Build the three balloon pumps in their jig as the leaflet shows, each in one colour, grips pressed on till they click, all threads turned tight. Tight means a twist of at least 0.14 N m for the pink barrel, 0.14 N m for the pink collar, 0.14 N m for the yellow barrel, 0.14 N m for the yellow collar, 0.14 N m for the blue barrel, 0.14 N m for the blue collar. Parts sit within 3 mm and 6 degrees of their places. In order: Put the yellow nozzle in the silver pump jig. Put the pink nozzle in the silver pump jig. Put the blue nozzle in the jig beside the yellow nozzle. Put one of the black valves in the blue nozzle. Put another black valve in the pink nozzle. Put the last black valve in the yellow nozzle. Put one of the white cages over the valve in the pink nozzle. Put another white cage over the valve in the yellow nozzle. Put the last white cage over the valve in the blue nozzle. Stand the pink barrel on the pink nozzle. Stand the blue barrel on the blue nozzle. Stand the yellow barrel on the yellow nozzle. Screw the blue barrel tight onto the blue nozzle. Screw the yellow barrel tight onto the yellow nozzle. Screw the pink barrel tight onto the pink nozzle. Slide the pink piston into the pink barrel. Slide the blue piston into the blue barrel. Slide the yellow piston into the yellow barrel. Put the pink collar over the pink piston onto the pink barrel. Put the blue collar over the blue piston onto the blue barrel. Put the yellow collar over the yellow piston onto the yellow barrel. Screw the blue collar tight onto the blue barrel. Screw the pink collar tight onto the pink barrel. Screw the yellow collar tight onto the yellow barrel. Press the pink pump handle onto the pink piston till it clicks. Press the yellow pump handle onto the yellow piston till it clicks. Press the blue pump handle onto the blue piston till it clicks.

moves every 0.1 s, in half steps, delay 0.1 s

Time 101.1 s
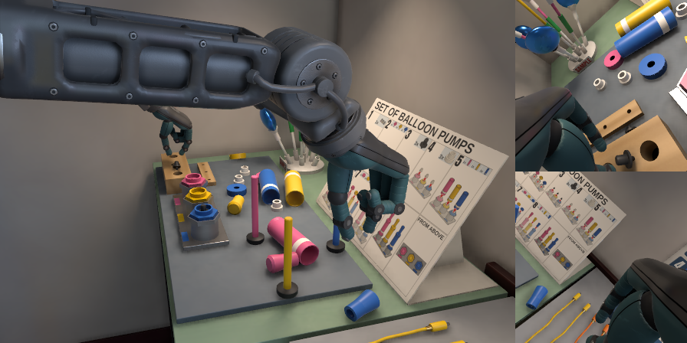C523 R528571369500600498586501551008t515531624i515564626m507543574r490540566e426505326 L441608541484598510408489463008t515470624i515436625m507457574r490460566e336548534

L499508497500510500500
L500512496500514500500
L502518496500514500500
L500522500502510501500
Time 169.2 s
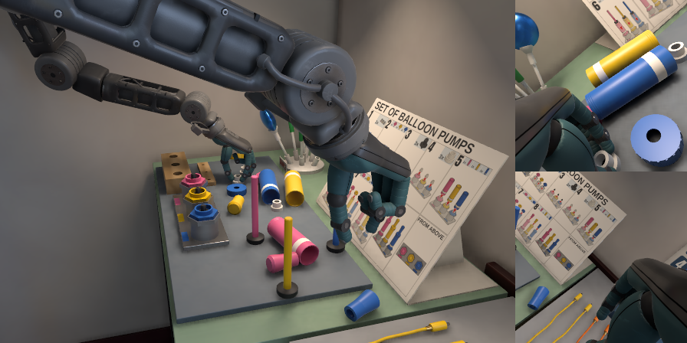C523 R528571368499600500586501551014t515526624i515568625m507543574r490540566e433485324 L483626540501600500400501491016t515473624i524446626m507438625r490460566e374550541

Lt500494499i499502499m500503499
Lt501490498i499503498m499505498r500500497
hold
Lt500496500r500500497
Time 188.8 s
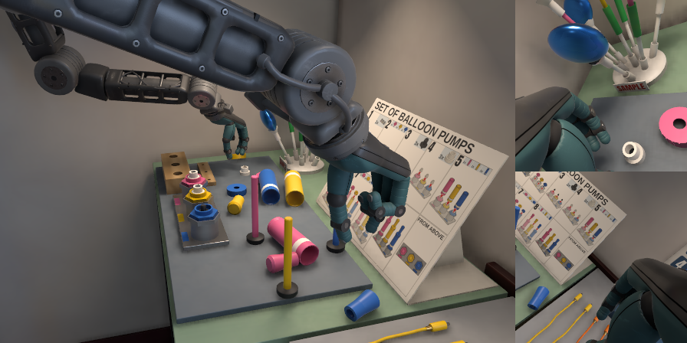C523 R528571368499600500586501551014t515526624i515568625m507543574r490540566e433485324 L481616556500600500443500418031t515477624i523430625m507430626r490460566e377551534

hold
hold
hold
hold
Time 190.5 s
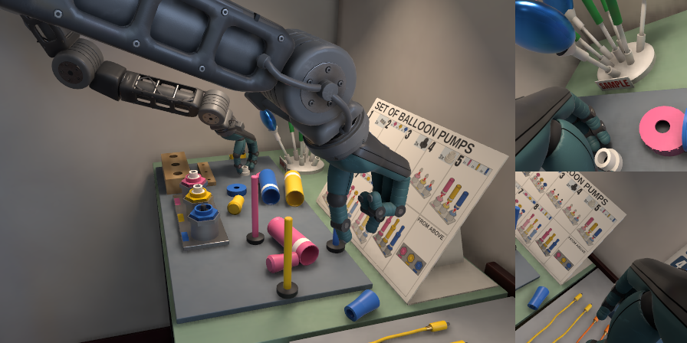C523 R528571368499600500586501551014t515526624i515568625m507543574r490540566e433485324 L487626557500600500442500418031t515477624i523430625m507431626r490460566e386548537

Lt500495500i500505500m500506500
Lt500496500i500505500m500506500
Lt500496500i500505500m500506500
Lt500496500i500506500m500506499
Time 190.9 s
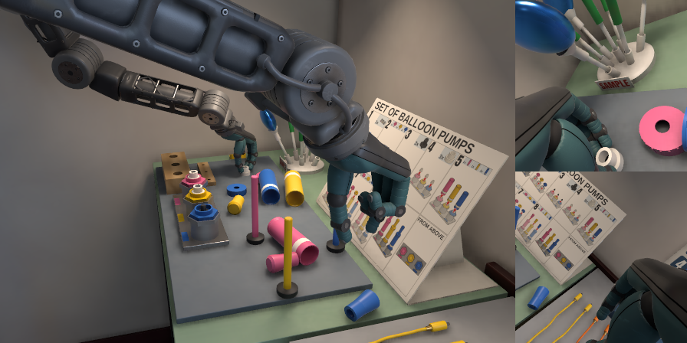C523 R528571368499600500586501551014t515526624i515568625m507543574r490540566e433485324 L487626557500600500442500418016t515470625i523438626m507440626r490460566e386548537

Lt499500500i500506500m500501499
Lt500495499i500502499m499503498
Lt501489497i499503498m499505498r500499498
Lt502485496i499504498m499507498r500500497
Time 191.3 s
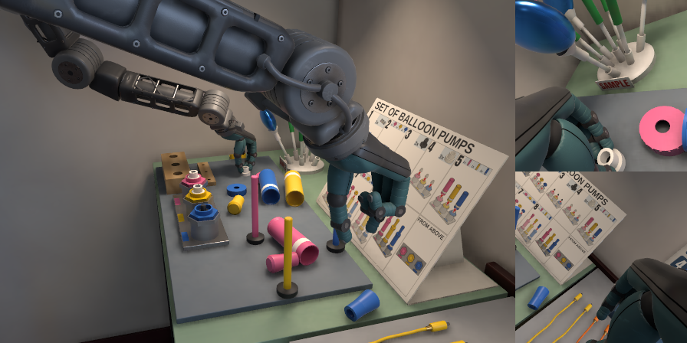C523 R528571368499600500586501551014t515526624i515568625m507543574r490540566e433485324 L487626557500600500442500418014t514470625i524440626m506442625r490460566e386548537

Lt502490497m500504498r500500497
Lt502490497i499507498m500505498r500500497
Lr500500497
Lm500504499r500500497
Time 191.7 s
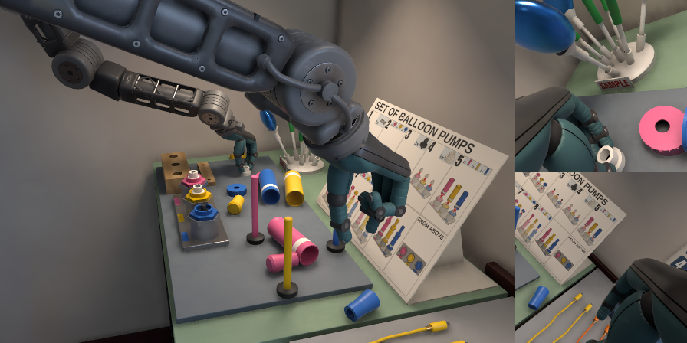C523 R528571368499600500586501551014t515526624i515568625m507543574r490540566e433485324 L487626557500600500442500418012t515468624i524439626m506444625r490459561e386548537

hold
L498498499r500499497
L491484505
L483464512
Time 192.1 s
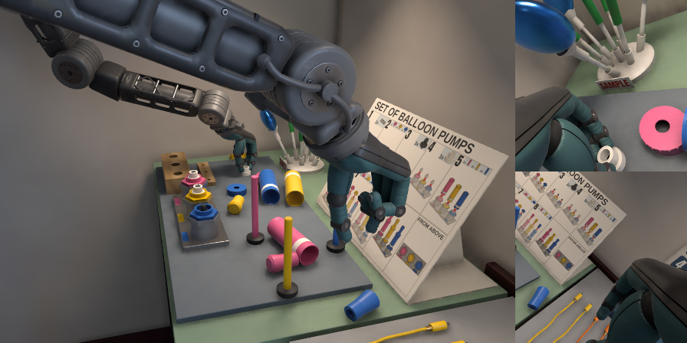C523 R528571368499600500586501551014t515526624i515568625m507543574r490540566e433485324 L487626556500600500442500418012t515468624i524439626m506444625r490459558e386548537

L472440522500502500500m500504498r500499498
L462420519500504500500
L454410493500518500500t501489497m500505498r500499499
L452412457500532500500t501487496i498508497r500499499
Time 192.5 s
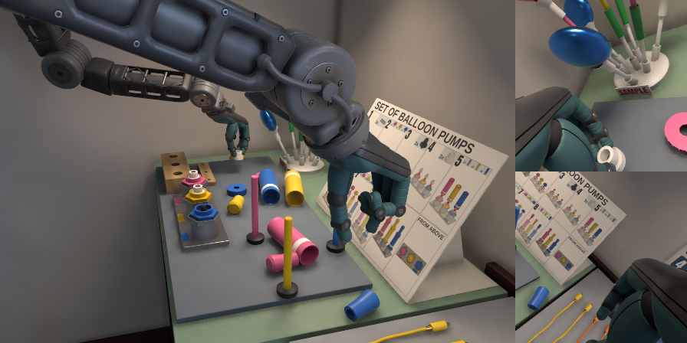C523 R528571368499600500586501551014t515526624i515568625m507543574r490540566e433485324 L481612559501600500441500420012t515468624i524440626m506444625r490458556e377549542

L462438413500548500500t501486496i498509497m500506497e442492532
L475468381499558502500
L487488367499564502500
L489496363500564500500
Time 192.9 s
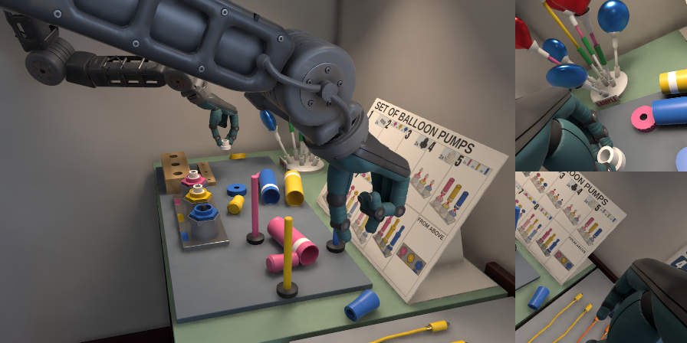C523 R528571368499600500586501551014t515526624i515568625m507543574r490540566e433485324 L474601537500600500414500449011t515468624i523440625m507444625r490457555e365548548

L489498363500564500500
L489496363498562499500e513498504
L490494364498562499500
L490494364498564499500
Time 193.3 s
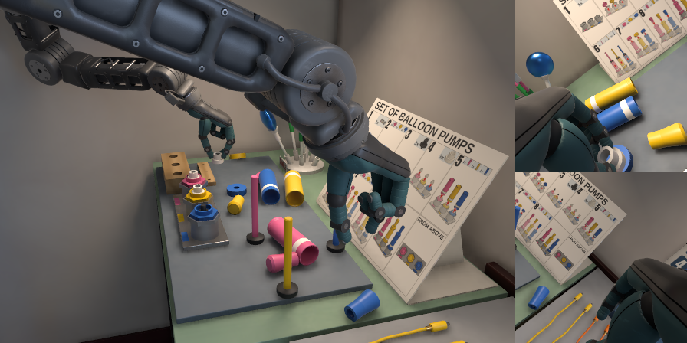C523 R528571368499600500586501551014t515526624i515568625m507543574r490540566e433485324 L471601510500600500400500491011t515468624i523440625m507444625r490457555e366547549

L490496364500564500500
L490496366500562500500
L491496373498558499500
L491496382498554499500
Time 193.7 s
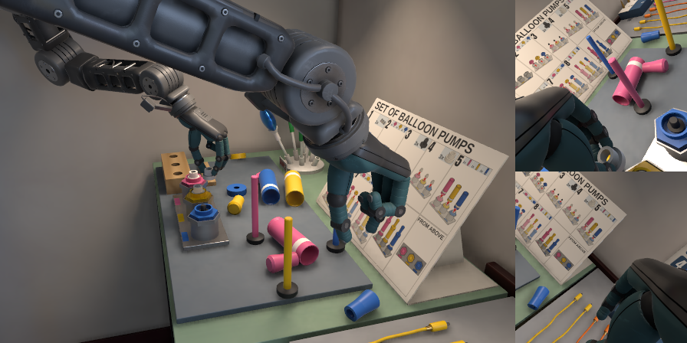C523 R528571368499600500586501551014t515526624i515568625m507543574r490540566e433485324 L469600486500600501404500529011t515468624i523440625m507444625r490457555e372548547

L493500401500548500500
L495506420499538502500
L497520452499524502500
L498528477
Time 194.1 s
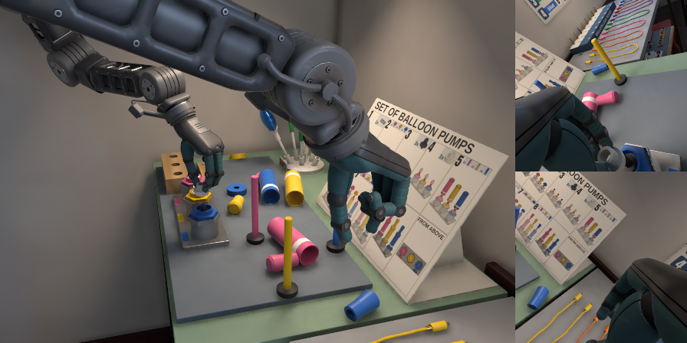C523 R528571368499600500586501551014t515526624i515568625m507543574r490540566e433485324 L468602466500600500418500557011t515468624i523440625m507444625r490457555e383548541

L497524496
L500510500498500499500
hold
hold
